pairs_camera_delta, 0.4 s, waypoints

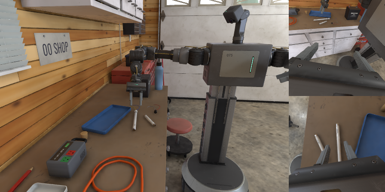R -48 43 1004, 0 98 -20, -99 -3 -15, 43. L 650 -85 842, -77 32 55, 50 -22 84, 110. Camera 492, 0 -94 -34

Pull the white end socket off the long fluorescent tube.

R: position x=-5 y=+7 z=-2 rotation rx=+1.8 ry=+9.2 rz=-1.7 | L: position x=+0 y=+0 z=+0
